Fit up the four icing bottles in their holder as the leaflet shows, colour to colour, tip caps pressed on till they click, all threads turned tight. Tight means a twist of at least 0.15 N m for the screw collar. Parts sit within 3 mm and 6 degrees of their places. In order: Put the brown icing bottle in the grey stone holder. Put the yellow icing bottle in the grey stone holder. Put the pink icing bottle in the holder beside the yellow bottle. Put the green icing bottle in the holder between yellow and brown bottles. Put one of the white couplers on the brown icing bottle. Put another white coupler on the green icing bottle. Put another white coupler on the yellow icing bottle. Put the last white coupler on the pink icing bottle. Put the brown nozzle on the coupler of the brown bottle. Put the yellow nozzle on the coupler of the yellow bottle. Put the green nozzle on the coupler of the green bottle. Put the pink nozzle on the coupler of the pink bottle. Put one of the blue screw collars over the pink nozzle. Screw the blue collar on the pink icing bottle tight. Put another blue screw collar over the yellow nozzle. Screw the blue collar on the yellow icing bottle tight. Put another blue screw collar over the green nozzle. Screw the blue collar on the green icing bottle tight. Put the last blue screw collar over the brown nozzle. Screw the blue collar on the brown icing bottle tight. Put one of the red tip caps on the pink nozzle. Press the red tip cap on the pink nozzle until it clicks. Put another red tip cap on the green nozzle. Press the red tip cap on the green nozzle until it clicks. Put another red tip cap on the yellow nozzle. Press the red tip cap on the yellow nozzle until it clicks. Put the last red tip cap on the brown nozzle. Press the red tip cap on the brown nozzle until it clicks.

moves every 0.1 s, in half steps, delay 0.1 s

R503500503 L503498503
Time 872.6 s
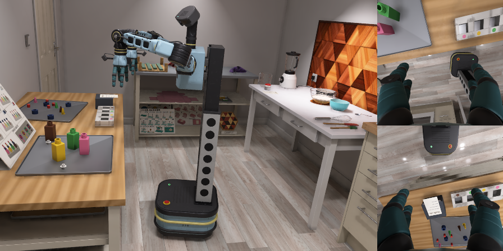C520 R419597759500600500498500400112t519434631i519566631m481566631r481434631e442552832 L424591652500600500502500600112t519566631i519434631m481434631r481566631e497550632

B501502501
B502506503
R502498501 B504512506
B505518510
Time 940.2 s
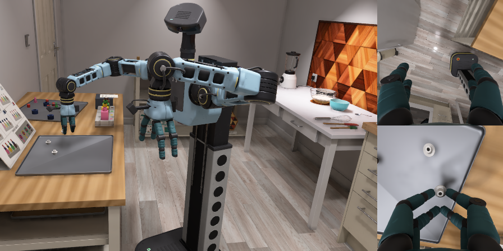C520 R369646621499600500455500589017t518484630i519517631m481507627r481493627e412577679 L487591462500600500448500585112t519566631i519434631m481434631r481566631e560550484

R541442660
R543444661
R543442661e614490583
R545444661e615500568 Le498500499
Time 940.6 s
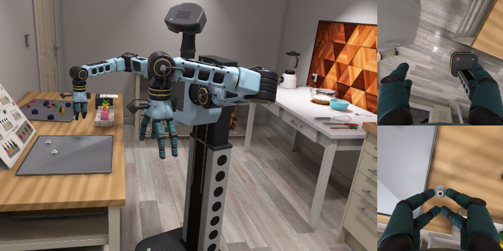C520 R375636647499600499455500589017t518484630i519517631m481507627r481493627e429574698 L487591462500600500448500585112t519566631i519434631m481434631r481566631e560550484

R544448663
R543458665
R545472668
R545482668
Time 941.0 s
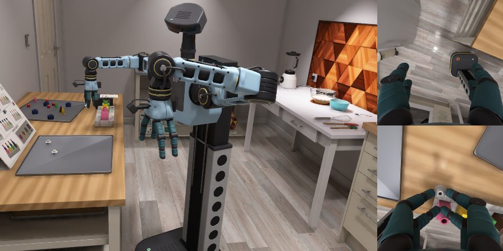C520 R382628673499600499455500589017t518484630i519517631m481507627r481493627e448573708 L487591462500600500448500585112t519566631i519434631m481434631r481566631e559550483

R544488663e589504516
R541492654e570504510
R539494641e557504506
R532498622e541502503
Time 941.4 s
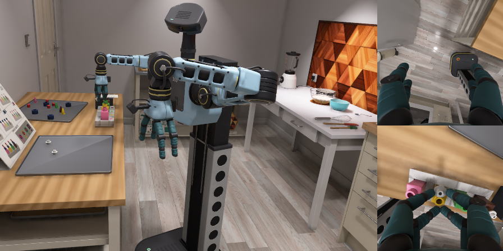C520 R388626699500600499455501589017t518484630i519517631m481507627r481493627e463574711 L487591462500600500448500585112t519566631i519434631m481434631r481566631e559550483

R528502602
R522508576
R516514554
R509514530
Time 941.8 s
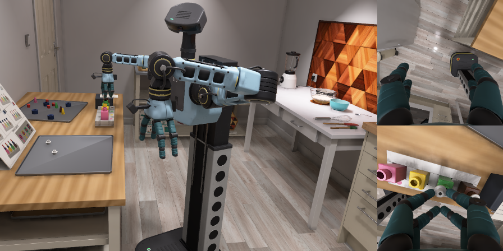C520 R393627715500600499455501589017t518484630i519517631m481507627r481493627e469574712 L487591462500600500448500585112t519566631i519434631m481434631r481566631e559550483

hold
hold
R501500503
hold
hold
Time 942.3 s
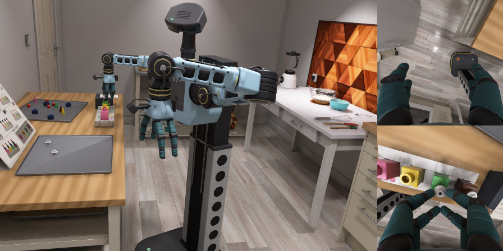C520 R393629718500600500455500589017t518484630i519517631m481507627r481493627e470574712 L487591462500600500448500585112t519566631i519434631m481434631r481566631e559550483

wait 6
R504502499
R505508497
R507512498
R504512499
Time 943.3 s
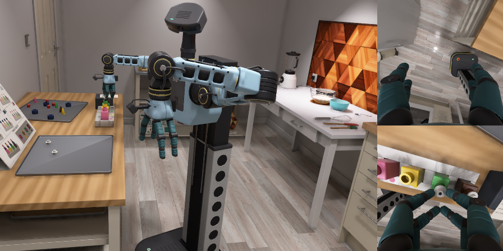C520 R394629718500600500455500589017t518484630i519517631m481507627r481493627e470574712 L487591462500600500448500585112t519566631i519434631m481434631r481566631e559550483

R504510501
R502508501
R502506501
R502506501
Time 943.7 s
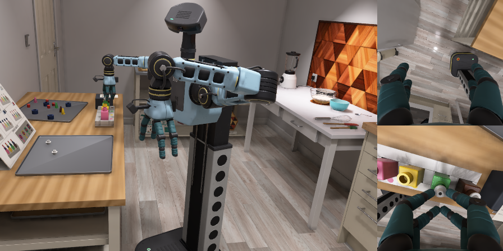C520 R394631718500600500455500589017t518484630i519517631m481507627r481493627e470574712 L487591462500600500448500585112t519566631i519434631m481434631r481566631e559550483

R502506501
hold
R503506499
R503506499
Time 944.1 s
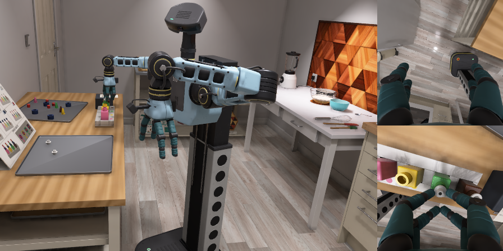C520 R394632718500600500455500589017t518484630i519517631m481507627r481493627e470575712 L487591462500600500448500585112t519566631i519434631m481434631r481566631e559550483

R503506499
R502504501
hold
R500502500
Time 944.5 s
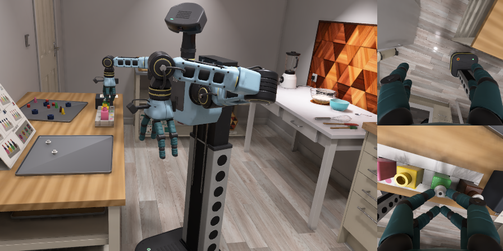C520 R394633718500600500455500589017t518484630i519517631m481507627r481493627e470575712 L487591462500600500448500585112t519566631i519434631m481434631r481566631e559550483

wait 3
R502500501t500505499i500493498m500499500r500501500
R502498501t500501500i500499500m500499500r500501500
Rt500498500i500502500m500502500r500498500
Rt500496500i500504500m500504500r500496500
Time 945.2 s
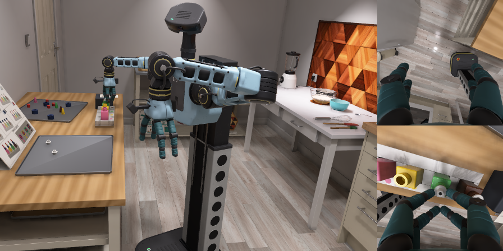C520 R394633718500600500455500589019t518483631i519518631m481507628r481493628e470575712 L487591462500600500448500585112t519566631i519434631m481434631r481566631e559550483

R502490501t500492500i500508500m500511501r500489501
R501480496t500488500i500512500m500517503r500483503
R495462477t500491500i500508500m500516503r500484503
R484450451i500504500m500512502r500488502
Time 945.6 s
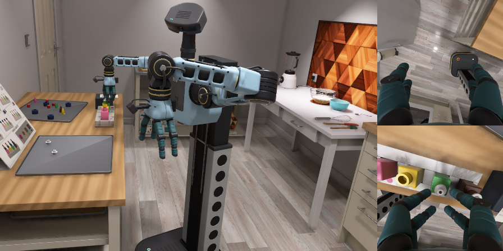C520 R394631717500600500455500589037t518474631i519527631m481519629r481481629e470574712 L487591462500600500448500585112t519566631i519434631m481434631r481566631e559550483

R470456410m500507501r500493501
R458474377m500504501e449502496
R449496353e430502494
R445508344m500502500e418502488
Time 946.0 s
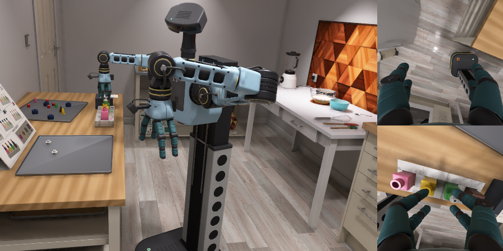C520 R389625703500600500455500589042t518471631i519529631m481528631r481472631e466573711 L488591462500600500448500585112t519566631i519434631m481434631r481566631e559550483

R446518342r500499500e408502479
R446522342
R446528342
R447532344
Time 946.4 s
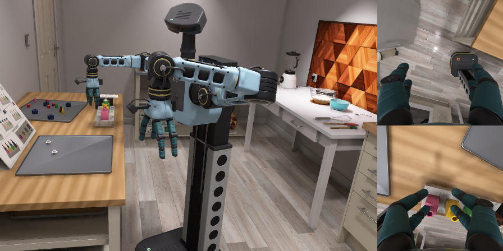C520 R379628677501600501455500589042t518471631i519529631m481529631r481472631e451574709 L487591462500600500448500585112t519566631i519434631m481434631r481566631e559550483

R447536344
R447538344
R447540344
R447540344
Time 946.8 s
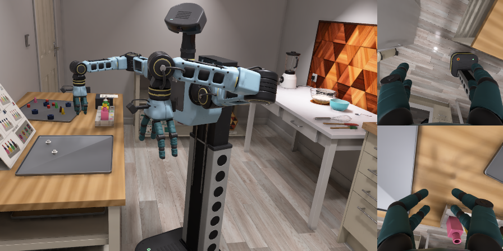C520 R370634652501600501455500589042t518471631i519529631m481529631r481471631e432573700 L487591462500600500448500585112t519566631i519434631m481434631r481566631e559550483

R448538347
R449536351499500504500e410508389
R454534361
R458532375
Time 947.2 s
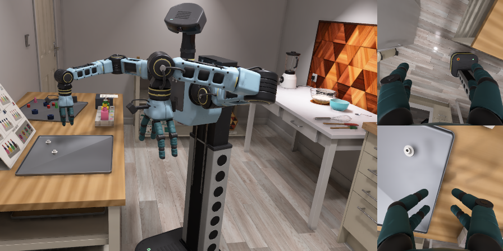C520 R361640627501600501455500589042t518471631i519529631m481529631r481471631e415575684 L487591462500600500448500585112t519566631i519434631m481434631r481566631e560550483

R464528396
R469528414
R476528438
R484528457
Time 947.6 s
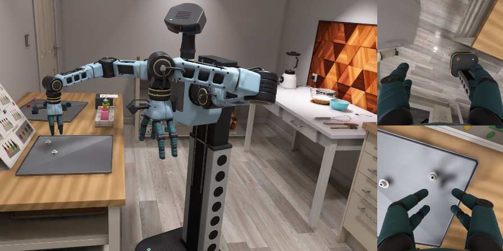C520 R355645609501600501455500589042t518471631i519529631m481529631r481471631e406577667 L487591461500600500448500585112t519566631i519434631m481434631r481566631e560550483

R490520478
R497512491
hold
hold
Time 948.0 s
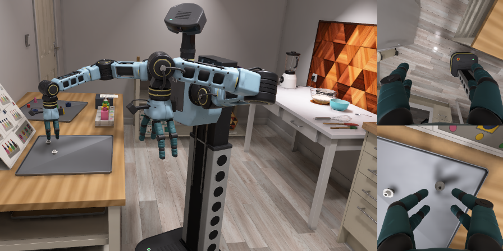C520 R354649605500600500455500589042t518471631i519529631m481529631r481471631e404579661 L487591461500600500448500585112t519566631i519434631m481434631r481566631e560550483

hold
R500518500
R500536500
R500546500
R500542500
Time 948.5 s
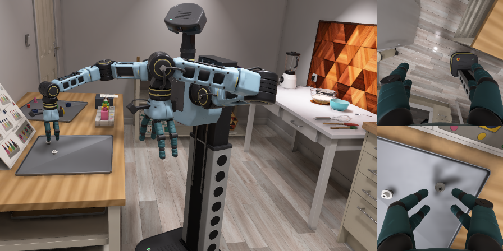C520 R354651605500600500455500589042t518471631i519529631m481529631r481471631e404580660 L487591462500600500448500585112t519566631i519434631m481434631r481566631e560550483

R501526503
hold
hold
hold
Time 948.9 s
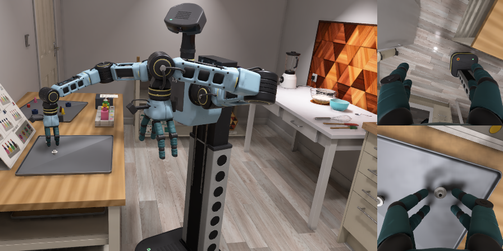C520 R353657605500600500455500589042t518471631i519529631m481529631r481471631e404582659 L487591462500600500448500585112t519566631i519434631m481434631r481566631e560550483

Rt500506500i500494500m500494500r500505500
Rt500512500i500488500m500488500r500511500
Ri500488500r500511500
Rt500505500i500495500m500495500r500505500
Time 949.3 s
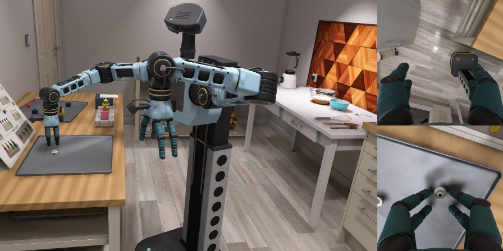C520 R353657605500600500455500589028t518478631i519523631m481523631r481477631e404582659 L487591462500600500448500585112t519566631i519434631m481434631r481566631e560550483

Rt500504499i500494498m500494499r500506499
Rt500507498i500489496m500490497r500510497
R503494503t500509497i500486495m500487496r500512496
R510476516i500488496
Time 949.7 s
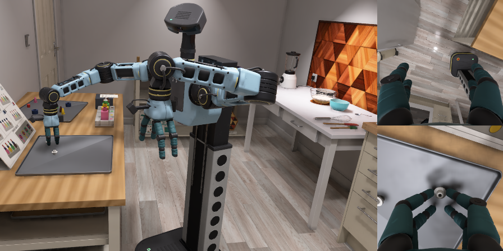C520 R353657605500600500455500589019t518483631i519518630m481514630r481486629e404582659 L487591462500600500448500585112t519566631i519434631m481434631r481566631e560550483

R517454537t500509498i500487496m500493498r500507498
R533440574t500508497e524466581
R549436608r500502500
R561438635
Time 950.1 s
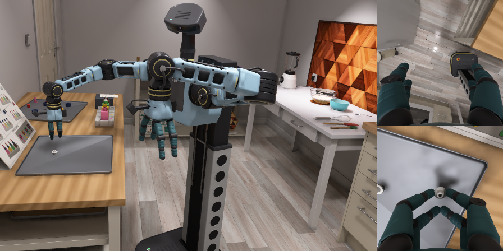C520 R356650611499600500455499589018t518483631i519517631m481507628r481493627e406579666 L487591461500600500448500585112t519566631i519434631m481434631r481566631e560550483

R568442648
R570444655
R572444655
R572444655
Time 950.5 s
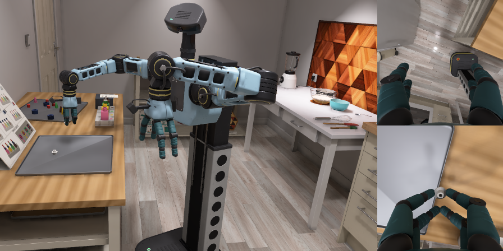C520 R367640635498600500455500589018t518484630i519518631m481507628r481493628e418575688 L487591462500600500448500585112t519566631i519434631m481434631r481566631e560550483

R572444655
R572446655e629496577
R573450658e631502563
R574460656e630506546
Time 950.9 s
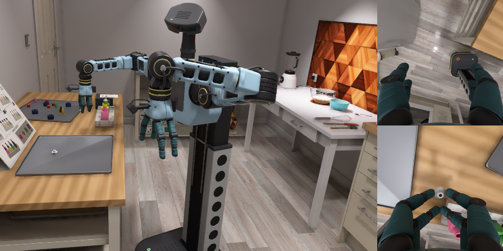C520 R379631660498600499455500589018t518484630i519518631m481507628r481493628e439573704 L487591462500600500448500585112t519566631i519434631m481434631r481566631e559550483

R570472653e626508534
R566482641
R560490627
R552498607
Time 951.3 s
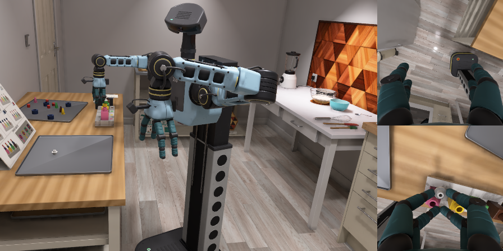C520 R390626684499600499455500589018t518484630i519518631m481507628r481493628e460574711 L487591462500600500448500585112t519566631i519434631m481434631r481566631e559550483

R543502587
R530510562
R520514542
R510512522
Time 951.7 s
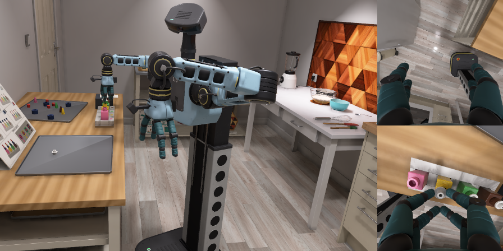C520 R396627698499600500455500589018t518484630i519518631m481507628r481493628e471574712 L488591462500600500448500585112t519566631i519434631m481434631r481566631e559550483

hold
R503502503
hold
R502500501
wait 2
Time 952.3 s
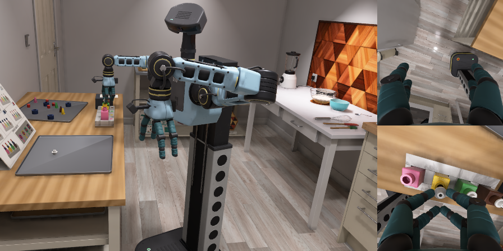C520 R397629700500600500455500589018t518484630i519518631m481507628r481493628e473573712 L487591462500600500448500585112t519566631i519434631m481434631r481566631e559550483

hold
R501500498
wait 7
Rt500507498i500486495r500502499
hold
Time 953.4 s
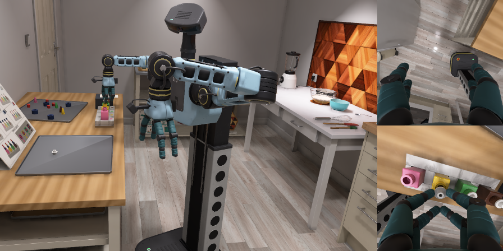C520 R397629700500600500455500589018t518484630i519518631m481507628r481493628e473573712 L487591462500600500448500585112t519566631i519434631m481434631r481566631e559550483

R502504501
R502508501502500501500
R502512501e500506500
R500512500e502508501 Le500502500
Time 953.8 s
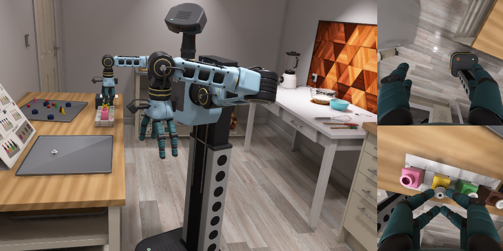C520 R397629700500600501455499589018t518483630i519517631m481507628r481493628e473573712 L487591462500600500448500585112t519566631i519434631m481434631r481566631e559550483

R500512500
R500508500
R502508501499500502500
hold
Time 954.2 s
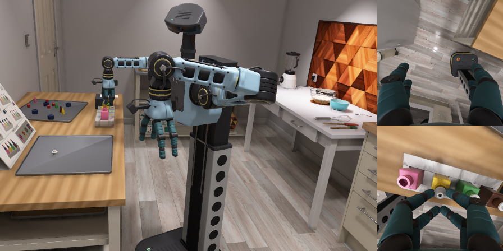C520 R397631700500600501455499589018t518483630i519517631m481507628r481493628e472574712 L487591462500600500448500585112t519566631i519434631m481434631r481566631e559550483

R502504501
R502504501
R502506501
R502506501
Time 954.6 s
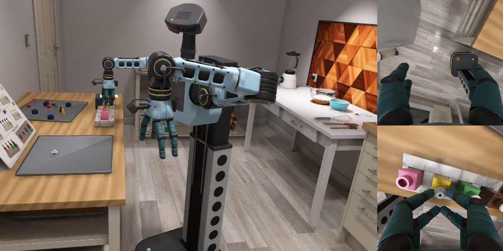C520 R397632700499600501455499589018t518483630i519517631m481507628r481493628e473574712 L487591462500600500448500585112t519566631i519434631m481434631r481566631e559550483

R502506501
R502506501
hold
hold
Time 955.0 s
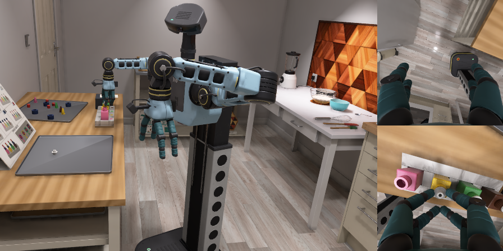C520 R397633700499600501455499589018t518483630i519517631m481507628r481493628e473574712 L487591462500600500448500585112t519566631i519434631m481434631r481566631e559550483

hold
Rt500506498i500489496m500499499
R500498500t500502500i500496499r500501500
Rt500499500i500501500m500501500r500499500
R502496501t500497500i500503500m500503500r500497500
R502490501t500495500i500505500m500505501r500495501
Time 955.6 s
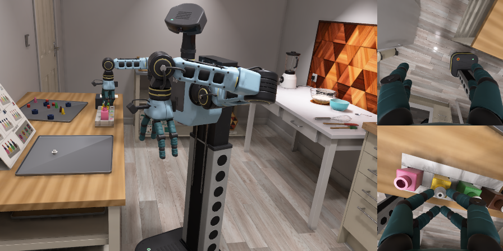C520 R397633700499600501455499589020t518482631i519519631m481507628r481492628e473574712 L487591462500600500448500585112t519566631i519434631m481434631r481566631e559550483

R501480496t500487500i500512500m500517502r500484502
R497462478t500490500i500509500m500517503r500483503
R491450449497498497500t500494500m500515502r500485502
R480456405m500509501r500490501
